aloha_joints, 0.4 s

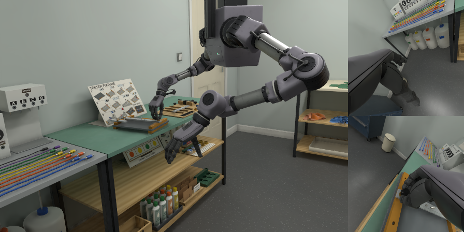R joints -30 58 116 70 -44 -35, 331 -393 75, -2 -1 -100, 68 73 -2, 18, tips 15 31 124, 22 64 125, 5 65 125, -11 40 63, -27 38 57. L joints -47 62 130 7 -43 56, 320 389 133, 0 0 -100, -100 0 0, 96, tips 15 12 123, 26 -105 124, 5 -106 125, -16 -106 122, -40 -102 103. Torso joints 638. Base. Camera 496 1330 541, -15 -96 -26, -99 16 -4
[-0.828, 1.077, 2.275, 0.126, -0.753, 0.983, 1.00, 0.015, 0.012, 0.123, 0.026, -0.105, 0.124, 0.005, -0.106, 0.125, -0.016, -0.106, 0.122, -0.040, -0.102, 0.103, -0.522, 1.010, 2.028, 1.216, -0.774, -0.607, 0.19, 0.015, 0.031, 0.124, 0.022, 0.064, 0.125, 0.005, 0.065, 0.125, -0.011, 0.040, 0.063, -0.027, 0.038, 0.057, 0.638, 0.000, 0.000, 0.000]

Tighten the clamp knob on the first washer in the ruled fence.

[-0.832, 1.084, 2.274, 0.120, -0.751, 0.994, 1.00, 0.015, 0.012, 0.123, 0.026, -0.105, 0.124, 0.005, -0.106, 0.125, -0.016, -0.106, 0.122, -0.040, -0.102, 0.103, -0.584, 0.662, 2.126, 0.291, -0.842, 0.416, 0.03, 0.016, 0.043, 0.121, 0.022, 0.059, 0.123, 0.005, 0.057, 0.122, -0.011, 0.040, 0.058, -0.027, 0.038, 0.054, 0.638, 0.000, 0.000, 0.000]
